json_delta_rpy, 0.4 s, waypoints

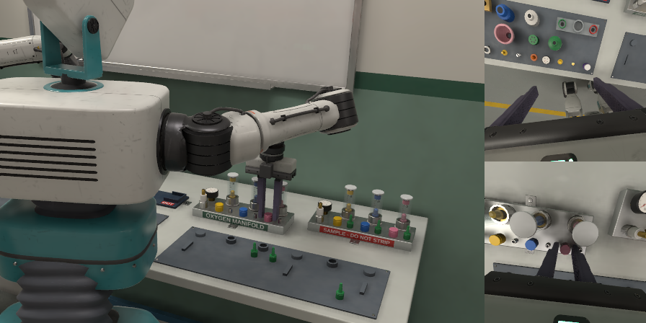R 506 -344 806, 0 0 -100, -30 -95 0, 30. L 366 141 1008, 0 0 -100, 0 -100 0, 128. Base. Camera -821 -373 1435, 94 8 -34, 9 -100 3

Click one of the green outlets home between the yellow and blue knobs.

{"right": {"position": {"x": -0.9, "y": 0.4, "z": 1.0}, "rotation": {"roll": 0.0, "pitch": 0.2, "yaw": 0.0}, "grip": 0.29}, "left": {"position": {"x": -0.3, "y": 0.2, "z": -0.4}}, "base": {"forward": -0.1, "left": 0.0, "turn_left": 0.0}}
